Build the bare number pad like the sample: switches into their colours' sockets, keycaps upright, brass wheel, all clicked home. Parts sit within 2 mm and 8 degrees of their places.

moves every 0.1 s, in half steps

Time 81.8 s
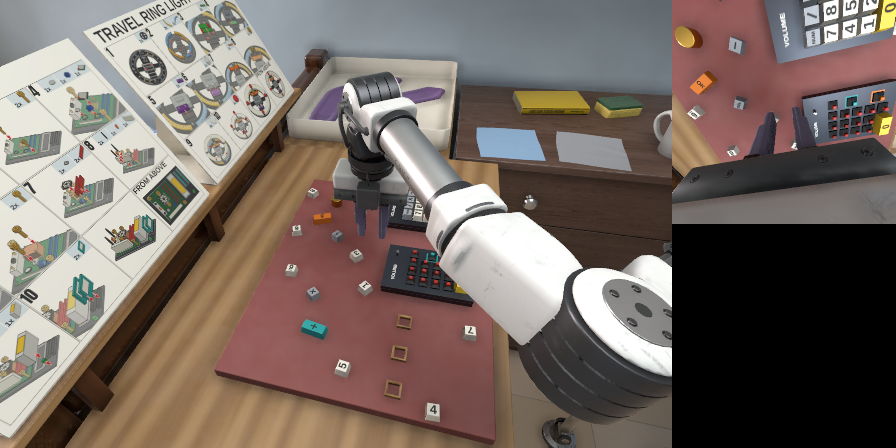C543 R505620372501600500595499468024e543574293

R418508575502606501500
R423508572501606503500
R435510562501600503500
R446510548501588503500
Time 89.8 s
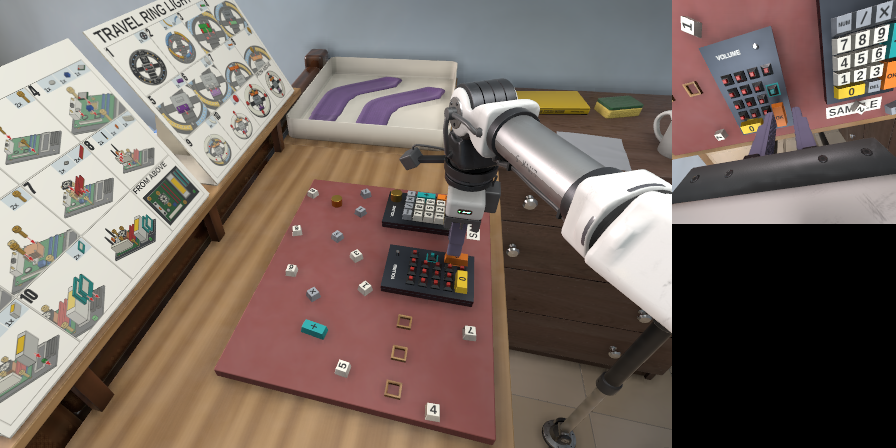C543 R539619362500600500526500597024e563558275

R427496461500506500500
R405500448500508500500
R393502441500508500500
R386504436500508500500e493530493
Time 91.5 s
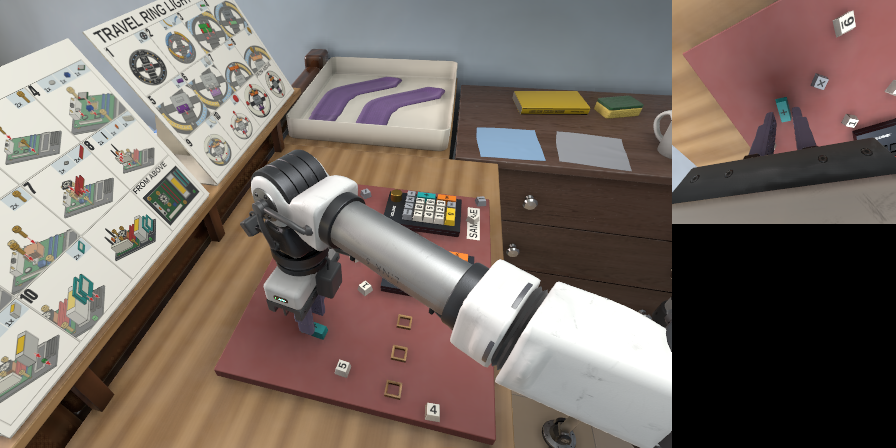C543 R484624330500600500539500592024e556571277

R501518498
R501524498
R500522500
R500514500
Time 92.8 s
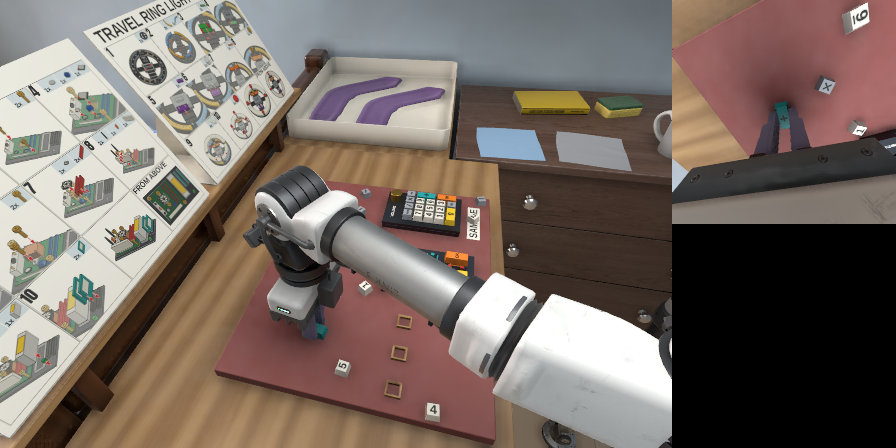C543 R484629330500600500539500592015e556573276

R513484509
R528468519500498500500
R554462534500494500500
R579466551500492500500
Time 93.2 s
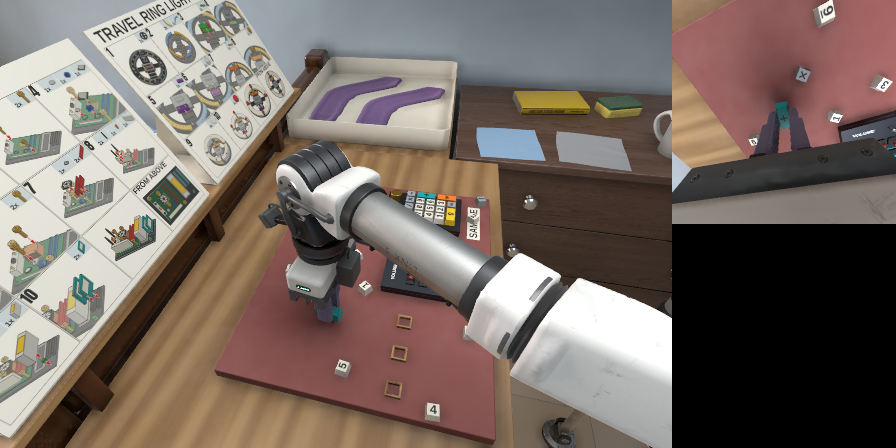C543 R492623335500600500536500593015e558569275

R598474563500492500500
R606478571501492498500
R610484573501492498500
R610488573501492498500
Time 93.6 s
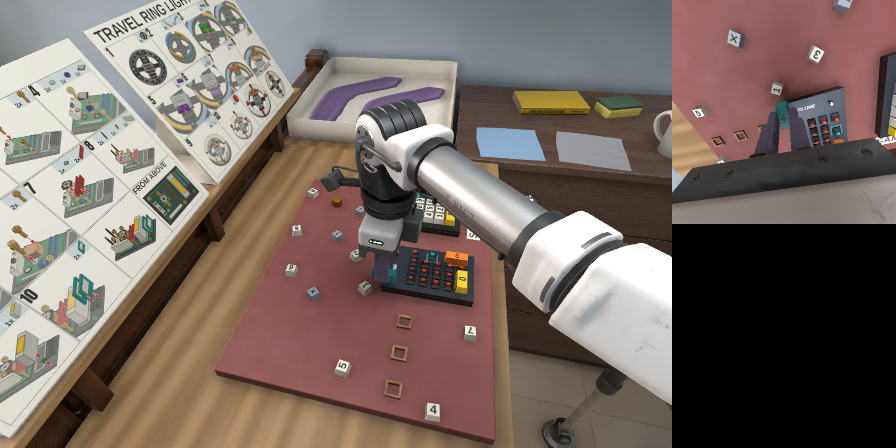C543 R513619350499600500531501595015e561564274

R604496567501492498500
R593502559501492498500
R568508546501492498500e491494511
R543512529
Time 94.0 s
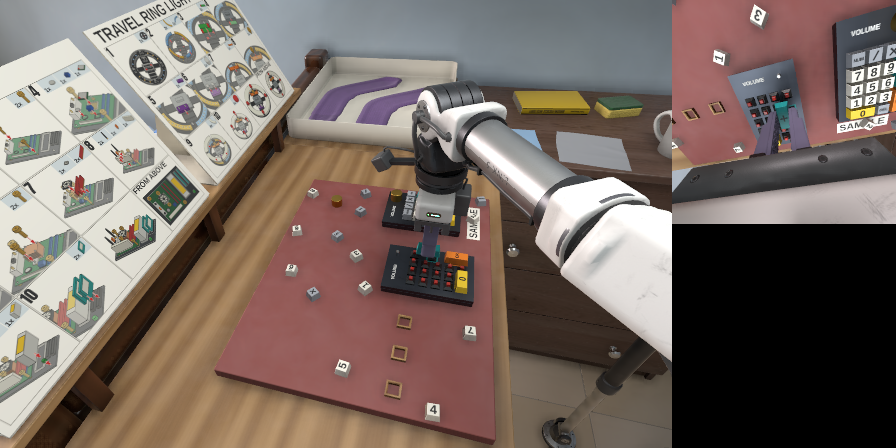C543 R529619360499600500526500596015e561560276

R520510513
R507504504
hold
hold
R499504502500498500500
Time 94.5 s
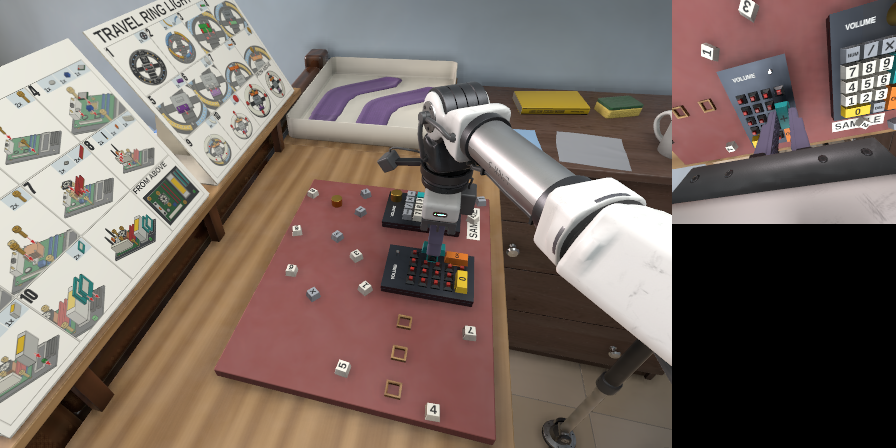C543 R531620361500600500525500597015e560560276

R501508503
R502514501500498500500
R500518500
hold
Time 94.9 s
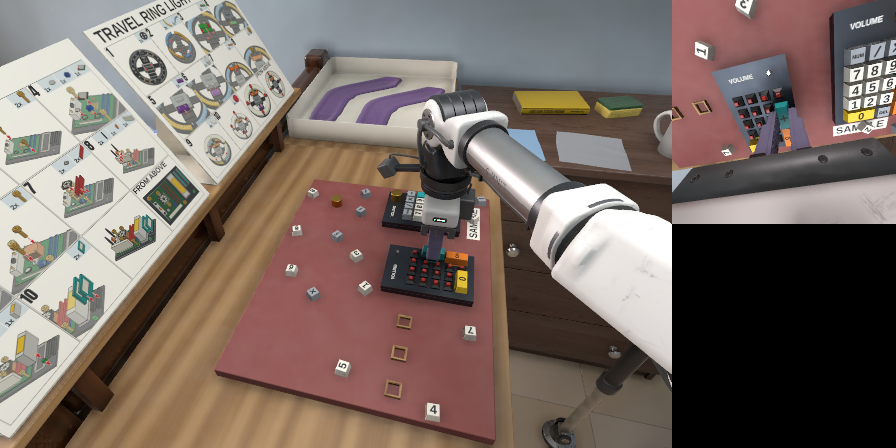C543 R531623362500600500524500597015e560561276

R500504500
R500502500
hold
R500502500500500500510
R500502500500500500509
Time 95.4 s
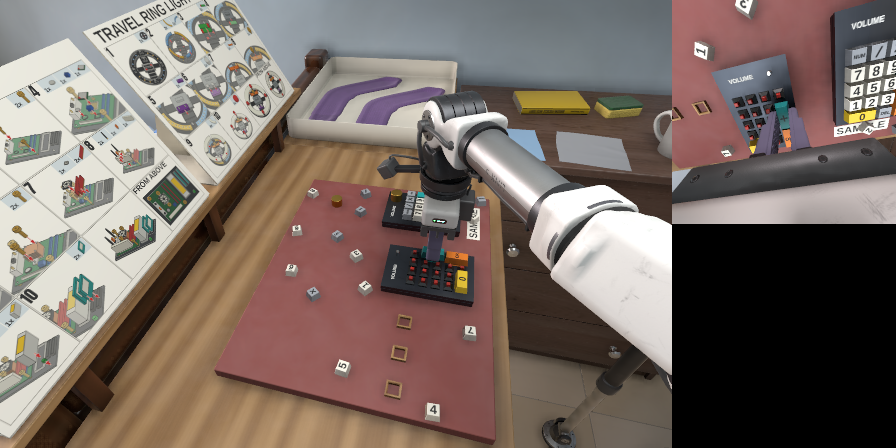C543 R531623362500600500524500597016e560561276

hold
hold
R500498500
R502492501
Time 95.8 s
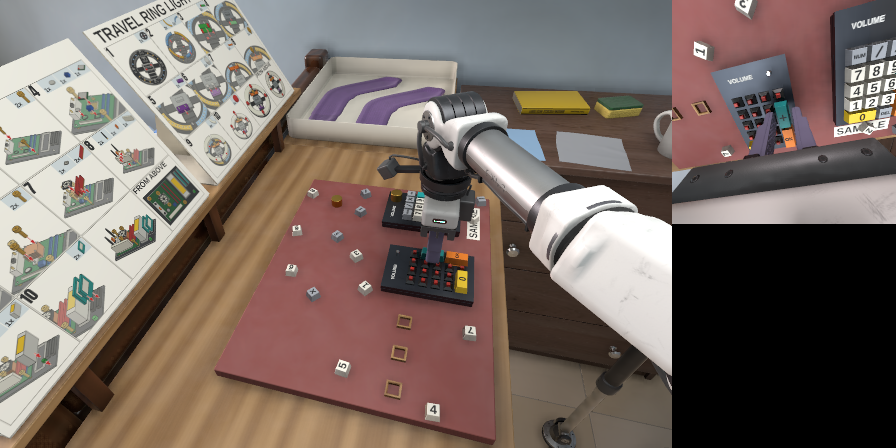C543 R531623362500600500524500597024e560561276

R501486506
R503486517
R505494525
R504502519
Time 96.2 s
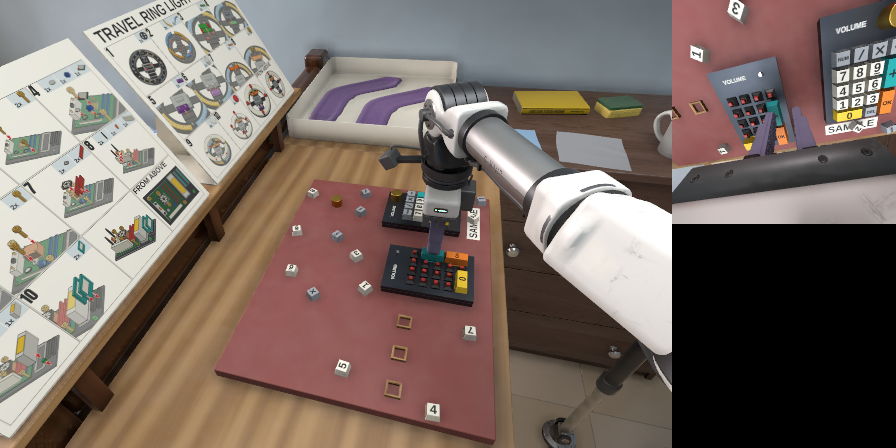C543 R532621365500600500524500597024e558560279

R503510507
R500520500
R500530500
R500530500
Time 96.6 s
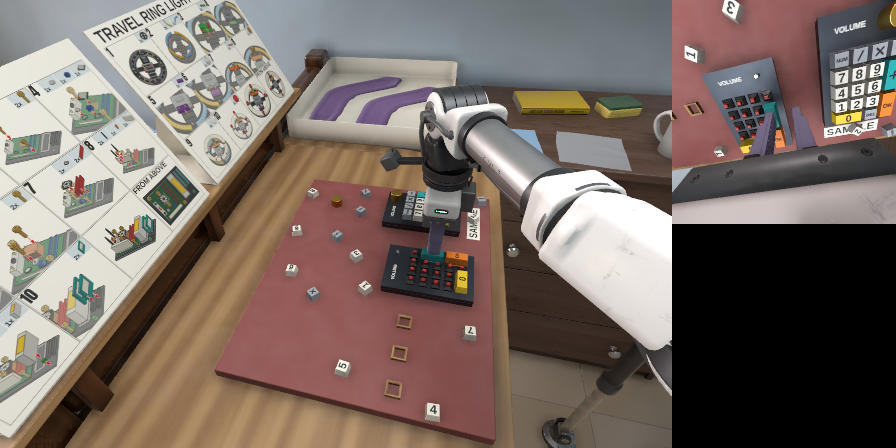C543 R532622366499600500524501597024e557560280

hold
hold
R500506500
R498486499502502497500
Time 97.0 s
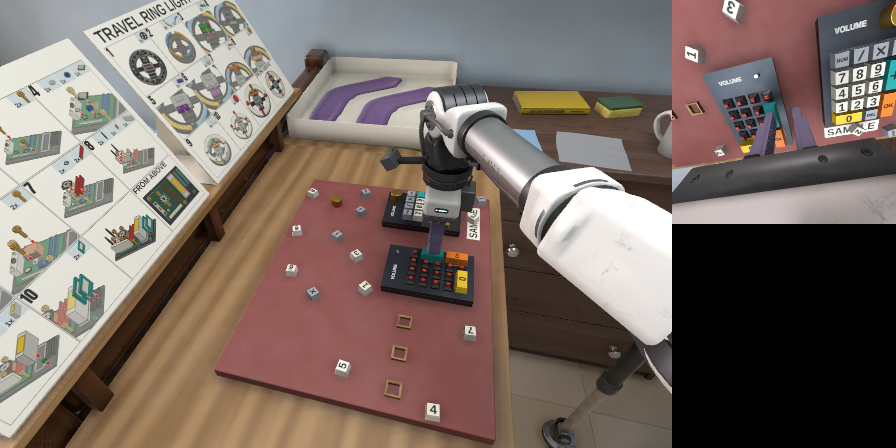C543 R532622366500600499524501597024e557559280

R492480502504516498500
R484480506503534499500
R465490513500562500500
R449496519500586500500
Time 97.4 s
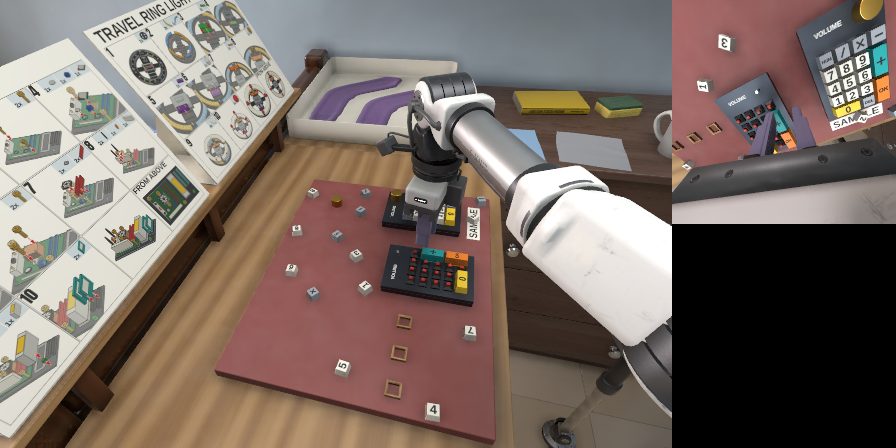C543 R527619367500600500553500585024e555561281

R434500523500600500500
R424502524500606500500
R420504526500608500500
R419506528500608500500
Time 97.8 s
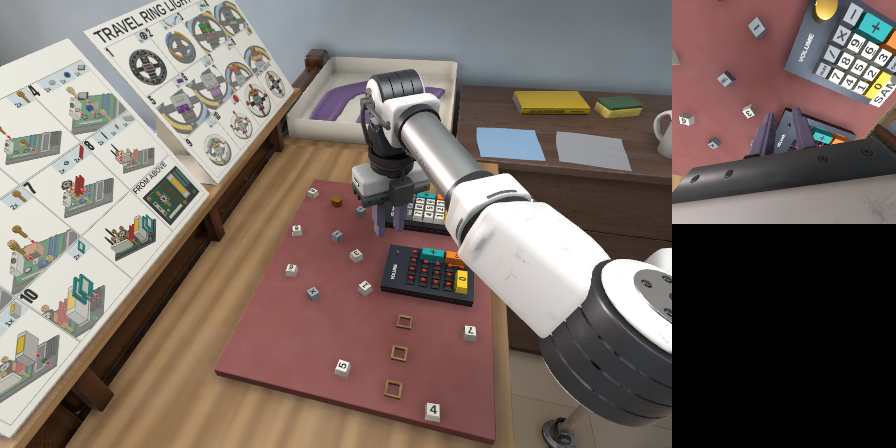C543 R512619372500600500597500526024e547569288

R419506528500608500500
R420508526500608500500
R428512524500606500500
R439514519499598502500
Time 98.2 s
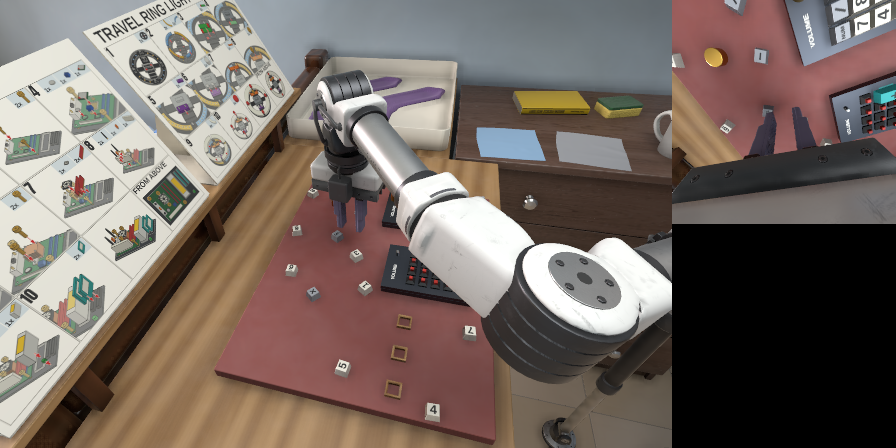C543 R498621377501600500592499461024e540575298

R457514514499576502500
R473514508502552501500
R488510504502526501500
hold
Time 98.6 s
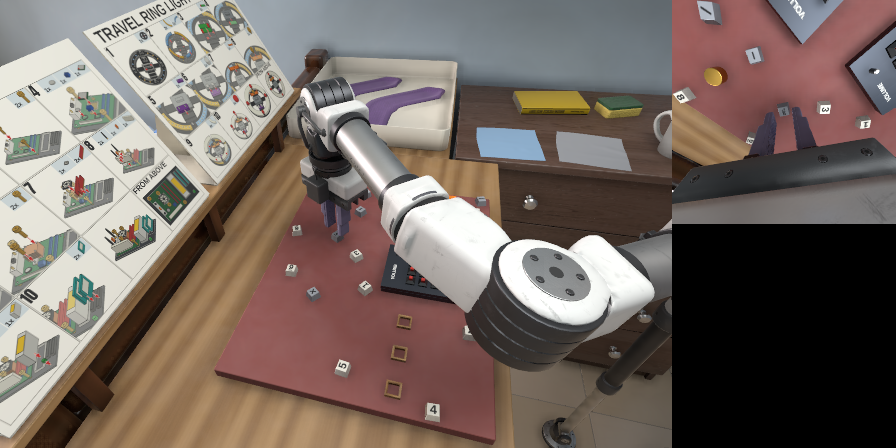C543 R492624379500600500570500428024e537577302

hold
R500500500500500500500
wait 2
R500510500
R500520500500498500500
